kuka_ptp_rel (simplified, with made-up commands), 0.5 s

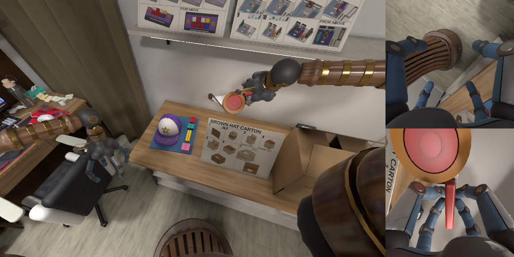R joints 81 105 -96 135 55 -64 111, 644 -413 438, 62 -16 -77, 54 -63 56, 23, tips 0 -23 177, 21 5 176, 5 20 175, -18 -5 175. L joints 62 85 -111 111 95 -87 -84, 487 325 195, -40 0 -92, 64 72 -28, 130, tips 0 75 179, 75 0 179, 0 -75 179, -75 0 179. Torso joints 448. Base. Camera 111 -14 907, 61 -11 -78, -18 -98 0

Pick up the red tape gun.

R: PTP_REL {A1 3.78, A2 0.84, A3 7.81, A4 1.66, A5 6.33, A6 18.23, A7 -19.61}
R: GRIP(8.0)
R: SET_index({index_x 0.0, index_y 0.1, index_z -0.9})
R: SET_ring({ring_x -0.1, ring_y -0.5, ring_z 1.1})
L: PTP_REL {A1 0.00, A2 0.04, A3 0.05, A4 0.02, A5 0.06, A6 -0.03, A7 0.01}
L: GRIP(130.2)
